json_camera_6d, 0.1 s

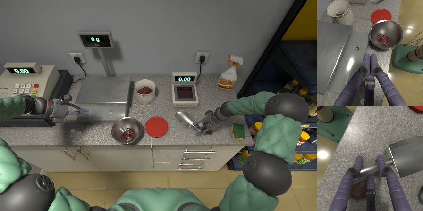R 234 149 988, -48 54 69, -77 -63 -5, 34. L -361 34 819, 72 16 68, 54 50 -68, 2. Camera 1782, 0 -59 -81
{"right": {"position": [0.234, 0.149, 0.988], "rotation": [-0.409, 0.554, -0.725, -0.774, -0.631, -0.045], "gripper": 0.034}, "left": {"position": [-0.361, 0.034, 0.819], "rotation": [0.448, -0.852, -0.270, 0.535, 0.497, -0.683], "gripper": 0.002}}

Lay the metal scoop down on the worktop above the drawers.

{"right": {"position": [0.235, 0.149, 0.988], "rotation": [-0.409, 0.554, -0.725, -0.774, -0.631, -0.046], "gripper": 0.051}, "left": {"position": [-0.362, 0.034, 0.819], "rotation": [0.447, -0.853, -0.270, 0.535, 0.497, -0.683], "gripper": 0.000}}
